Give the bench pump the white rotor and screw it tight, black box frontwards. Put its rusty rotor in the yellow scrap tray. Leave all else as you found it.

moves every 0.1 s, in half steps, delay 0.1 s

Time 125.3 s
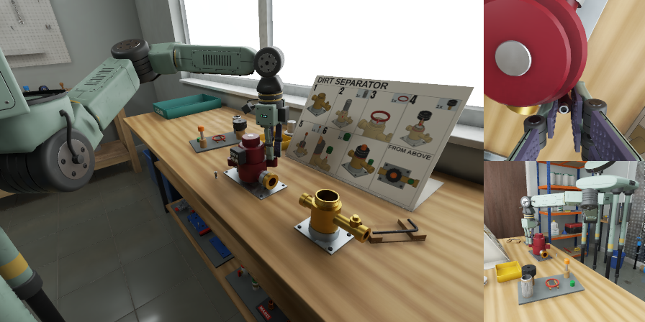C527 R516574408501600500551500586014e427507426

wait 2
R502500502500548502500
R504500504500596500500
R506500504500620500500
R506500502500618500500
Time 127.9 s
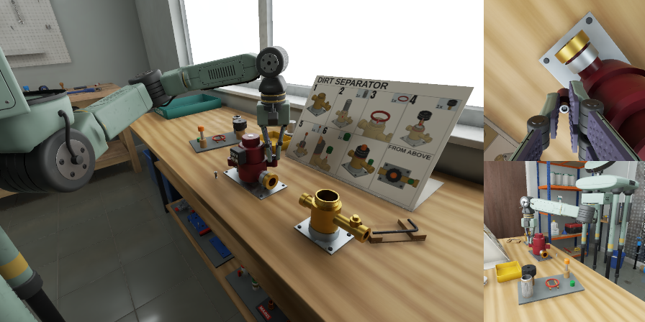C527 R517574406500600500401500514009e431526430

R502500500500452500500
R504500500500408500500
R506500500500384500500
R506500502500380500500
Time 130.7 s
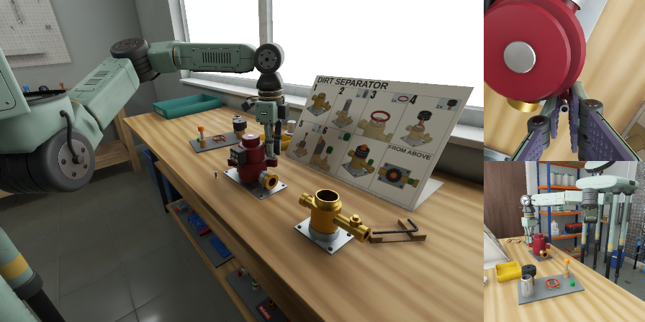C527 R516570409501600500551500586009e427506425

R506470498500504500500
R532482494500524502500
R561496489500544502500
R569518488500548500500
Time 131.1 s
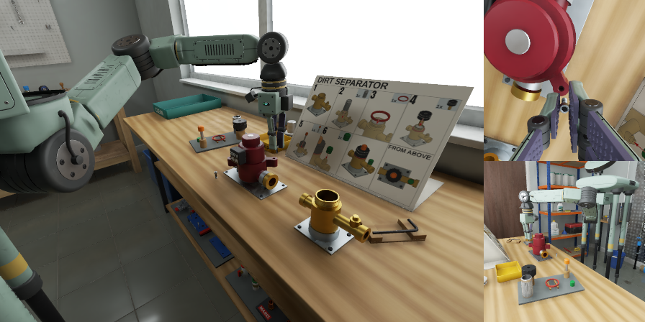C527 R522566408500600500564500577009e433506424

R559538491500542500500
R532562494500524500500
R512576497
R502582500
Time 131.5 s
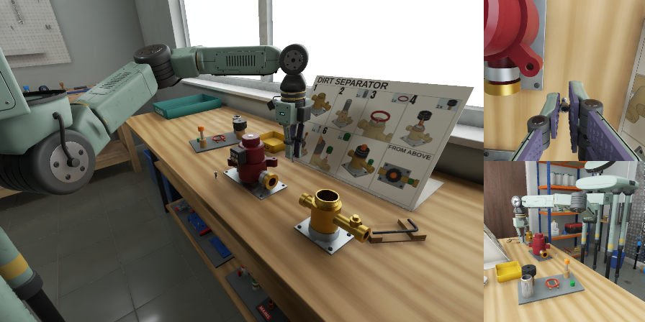C527 R530577406499600500578501563009e442513424

R500574502500500498500
R500554500
R498528500
R498510500
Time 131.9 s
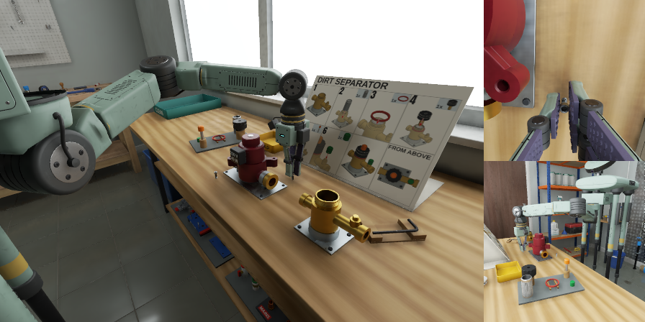C527 R530589406500600500578500563009e442518425

R500502500500500500508
R500502500
hold
hold
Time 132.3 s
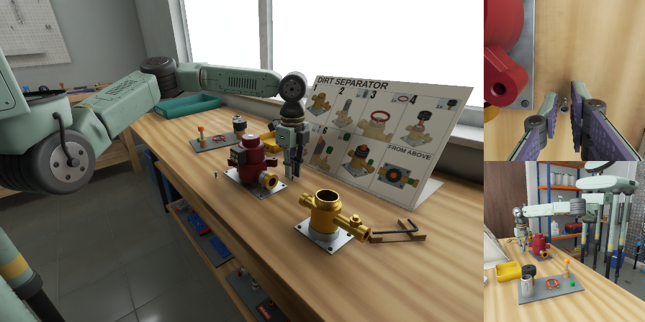C527 R530589406500600500578500563017e442518425

hold
hold
hold
hold
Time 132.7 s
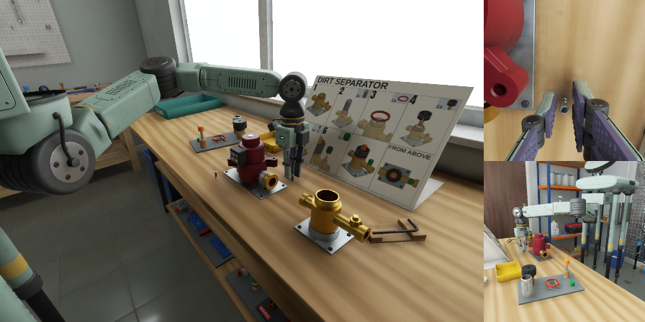C527 R530589406500600500578500563017e442518425

hold
R500460500
R500420500
R500394500e495458490
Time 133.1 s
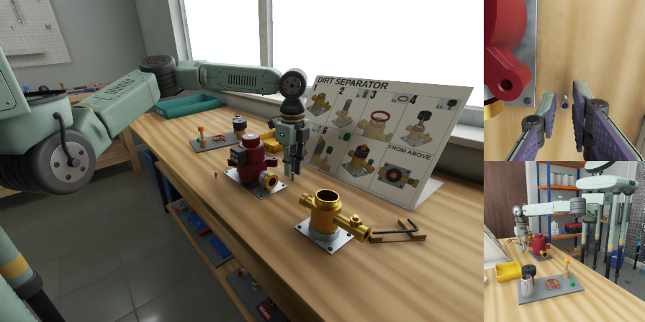C527 R530582406500600500578500563017e441515424

R500398500
R500404500
R500404500502502498509
R490412501504520494500
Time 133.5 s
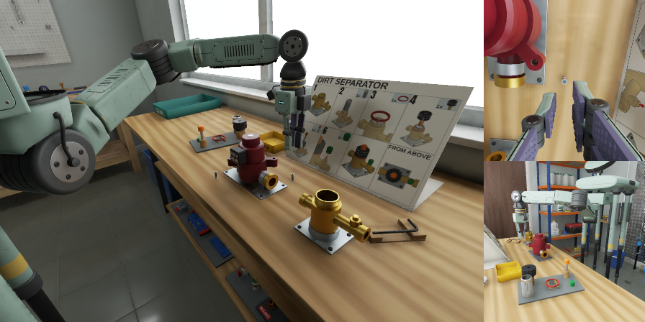C527 R530561406501600500578499563017e441506422

R478426505511542489525e462482506
R465458510517566481500e435506522
R455486514525582477529e414520531
R451502513533592478500
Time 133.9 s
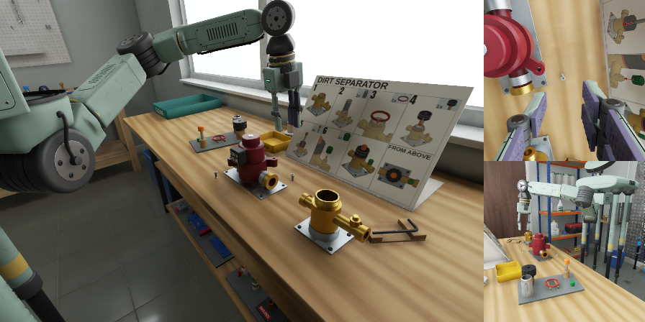C527 R524551408515599509596484524046e428505425

R451502513537592480528
R451502513543590484500
R451504513547588489526
R451508511553586491500
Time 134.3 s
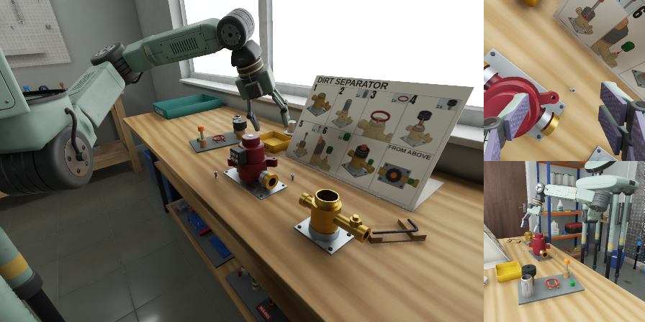C527 R513551410536591522587476457082e408510428

R451514511556582493516
R461536510548562495500
R471558508538546498500
R486572503520524499500
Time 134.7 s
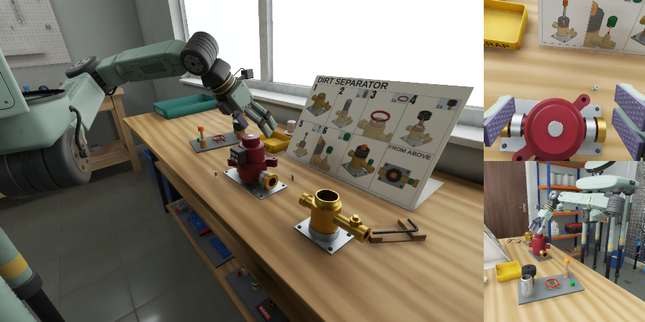C527 R505558412552580531556496417098e390518428

R494572502
R500558500500502500500
R500540500500500500460
R500520500500500500460
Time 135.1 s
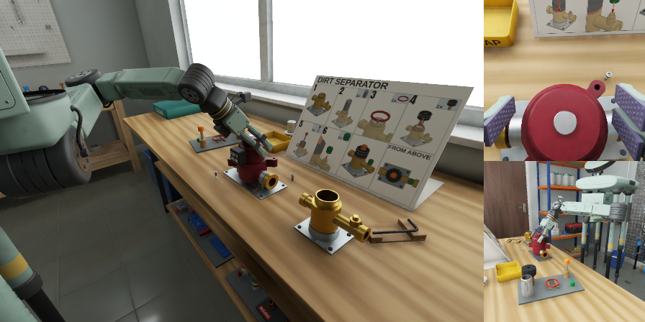C527 R505570412553579531552499414098e389524428

R498508500500500500460
R500500500500500502460
R500500500498500502460
R500500500500500500460
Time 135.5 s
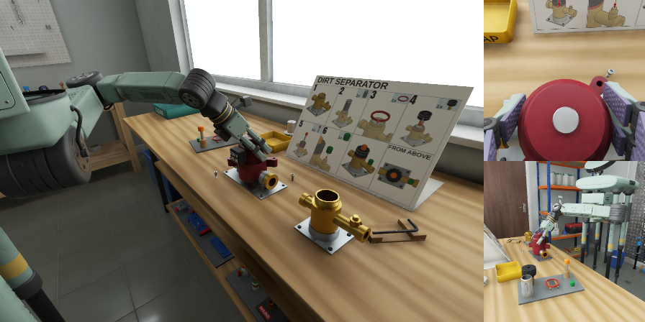C527 R505571412553579531552499414075e389525429

R500500500500498500490
R500500500500498500490
R500500500500500500490
hold
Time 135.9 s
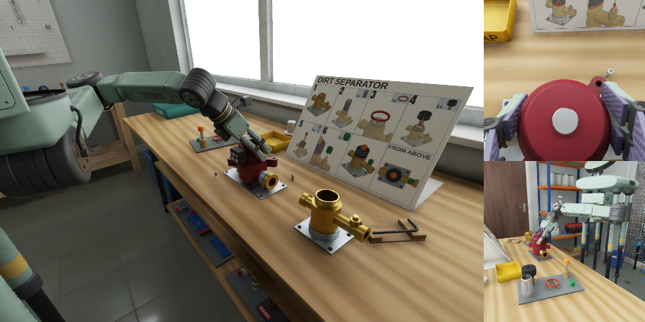C527 R504571412553579531552498415074e389525429

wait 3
R500494500
R500490500
R500482500
R500476500
R498476500
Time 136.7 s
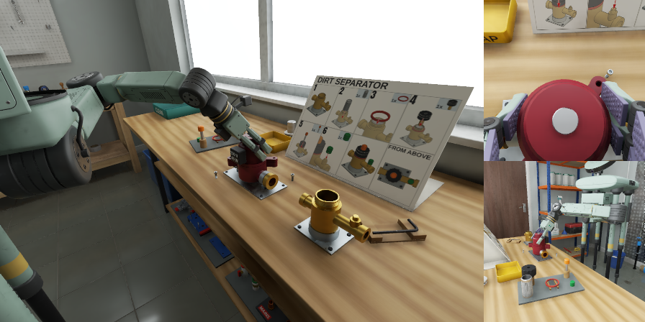C527 R505570412553579531552499414074e388524428

R498474500
hold
R498488498
R498494498
